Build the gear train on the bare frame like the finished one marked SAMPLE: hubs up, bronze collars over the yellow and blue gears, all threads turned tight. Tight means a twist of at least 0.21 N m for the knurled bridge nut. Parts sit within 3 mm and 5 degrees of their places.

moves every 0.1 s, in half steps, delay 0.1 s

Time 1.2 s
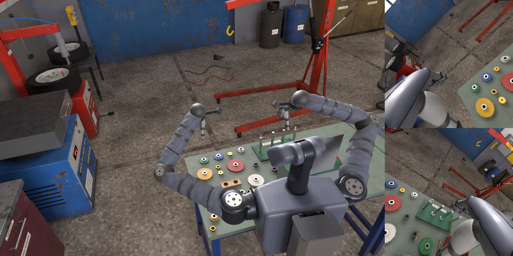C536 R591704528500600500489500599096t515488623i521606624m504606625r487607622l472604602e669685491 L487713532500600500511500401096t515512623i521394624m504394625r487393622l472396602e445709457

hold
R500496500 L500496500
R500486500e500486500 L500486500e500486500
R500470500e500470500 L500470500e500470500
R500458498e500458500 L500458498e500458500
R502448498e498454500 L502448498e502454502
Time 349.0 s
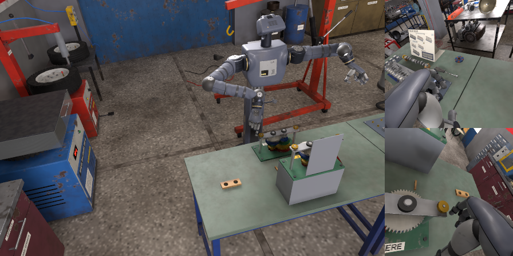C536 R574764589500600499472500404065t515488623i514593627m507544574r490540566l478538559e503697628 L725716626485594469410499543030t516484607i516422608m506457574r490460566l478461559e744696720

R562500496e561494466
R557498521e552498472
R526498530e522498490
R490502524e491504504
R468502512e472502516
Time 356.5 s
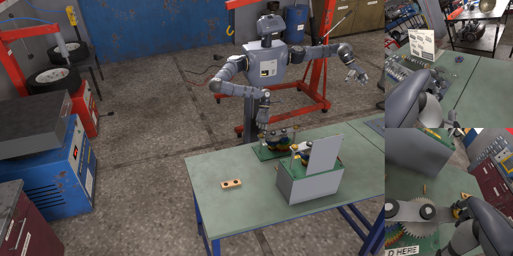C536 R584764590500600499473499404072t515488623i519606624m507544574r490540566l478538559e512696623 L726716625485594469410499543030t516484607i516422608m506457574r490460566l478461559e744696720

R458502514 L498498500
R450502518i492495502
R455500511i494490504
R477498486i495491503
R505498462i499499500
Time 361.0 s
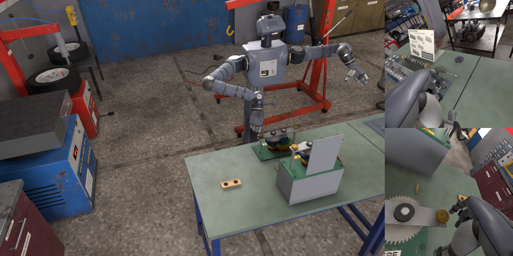C536 R573764584500600500481500402051t515501624i515590624m507544574r490540566l478538559e502695629 L725716625485594469410499543030t516484607i516422608m506457574r490460566l478461559e744696720

R505498485500468500500t501510484i501491489
R508498486500468500500t500508490i500497495
R510500488500470498500t500505496i500497499
R508500488500474498500t500504499i500499500
R506498489500482500500t500501500i500496500l500501500
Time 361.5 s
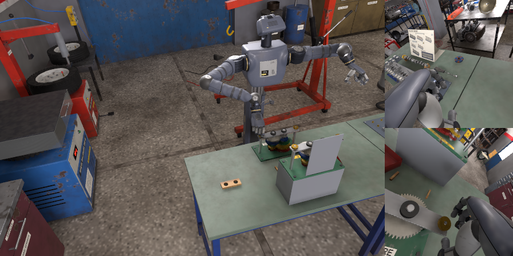C536 R575763580500600500510500401028t516517607i516576607m507544574r490540566l478538559e499695632 L725716625485594469410499543030t516484607i516422608m506457574r490460566l478461559e744696720

R505498493500490500500t500501500i500499500
hold
R502500500i500501500
Ri500501500
hold
hold
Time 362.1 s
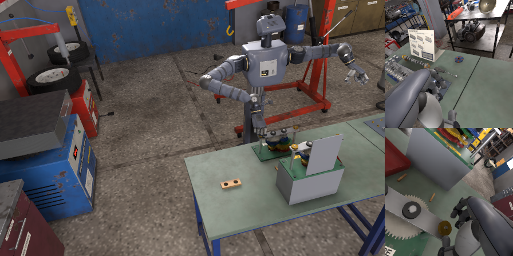C536 R576763578500600500519500402025t516519607i516574607m507544574r490540566l478539559e498694632 L725716625485594469410499543030t516484607i516422608m506457574r490460566l478461559e744696720

hold
R500508500
R500518500
R500522500
R498520500e504502497
R498512500
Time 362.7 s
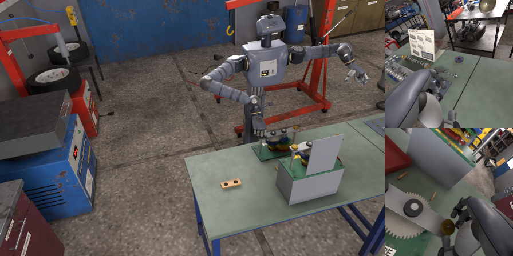C536 R577767579500600500519500402025t516519607i516574607m507544574r490540566l478539559e499696632 L725716625485594469410499543030t516484607i516422608m506457574r490460566l478461559e744696720

hold
hold
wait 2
R502500500500498500500t501504499i501496500
Rt501511499i501488500
Rt501511500
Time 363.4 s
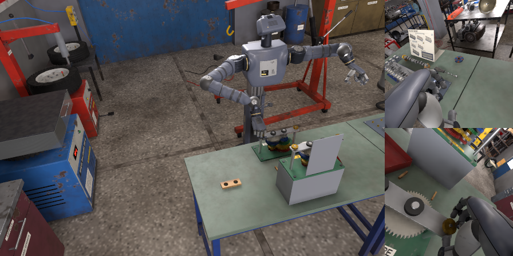C536 R577768578500600500520500402022t516521606i517572607m507544574r490540566l478539559e499696631 L725716625485594469410499543030t516484607i516422608m506457574r490460566l478461559e744696720

Rt501509500i501488500
Rt500500499i500498498
R500502500t501508495i502490493m500500497r500500497l501500498 L500500500
Rt502517491i504483488
Rt502520491i504482489m500500497r500500497l501501497
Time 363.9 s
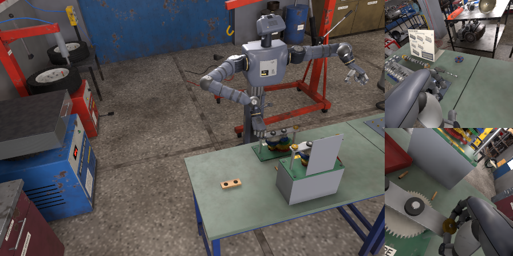C536 R577768579500600500520500402013t517526606i518565607m507544573r490540565l479539558e499696631 L725716625485594469410499543030t516484607i516422608m506457574r490460566l478461559e744696720

Rt502521491i504479489m500500497r500500497
R502498500t502521491m500500497r500500497l501500498
Ri504479490m500500497r500500497l500500498
Ri504479489m500500497r500500497l500500498
hold
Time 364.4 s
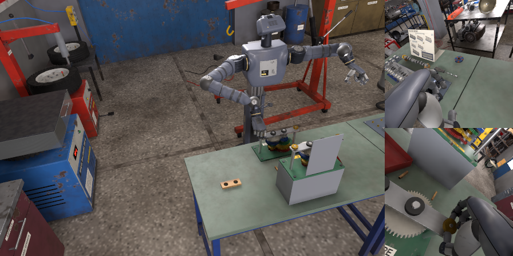C536 R577768579500600500520500402012t517527606i518564607m507544568r490540560l479540555e499696631 L725716625485594469410499543030t516484607i516422608m506457574r490460566l478461559e744696720

Rm500500497r500501497l500501498
hold
Rm500500497l500501498
hold
Rm500501498r500501499l500501499
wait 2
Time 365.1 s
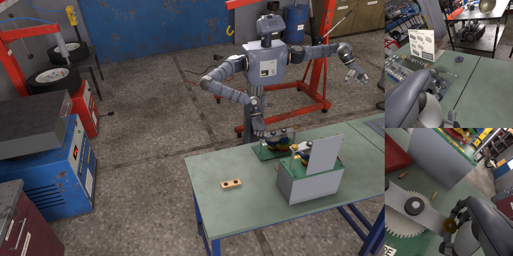C536 R576768579500600500520500402012t517527606i519564607m507545563r490542557l478542551e499696631 L725716625485594469410499543030t516484607i516422608m506457574r490460566l478461559e744696720

Rr499501499
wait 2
R502500500500508500500
R502500500500518500500
R502500500500524500500
R500500500500522500500
R500500498500514500500t505521489r500501500
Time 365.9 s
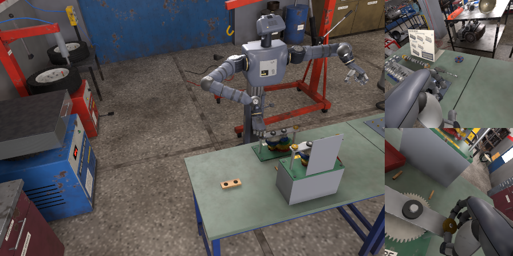C536 R577768579500600500509500400012t516528606i519564607m507545563r490542556l478542551e501696630 L725716625485594469410499543030t516484607i516422608m506457574r490460566l478461559e744696720

hold
hold
hold
R502500498500510502500
R504500499500520502500
